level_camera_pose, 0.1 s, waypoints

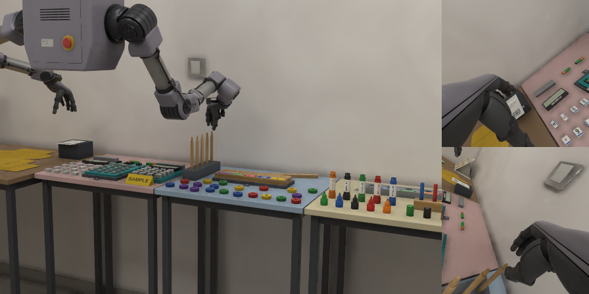R -34 327 2460, -10 96 27, -35 -29 89, 31, tips 15 23 124, 22 70 126, 5 69 125, -11 40 67, -27 37 60. L -683 282 2562, 0 100 0, -47 0 -88, 96, tips 15 12 123, 26 -105 124, 5 -106 125, -16 -106 122, -40 -102 103. Base. Camera 526, 0 17 99, 100 -1 0
R492582865490596527465471589031t500500500i500500500m500500500r500500500l500500500 L329571891500600500453500412096t500500500i500500500m500500500r500500500l500500500 B500500500

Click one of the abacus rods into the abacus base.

R492582865490596527466472590023t499502500i500496500m500497500r500500499l500501500 L329570891 B500500501
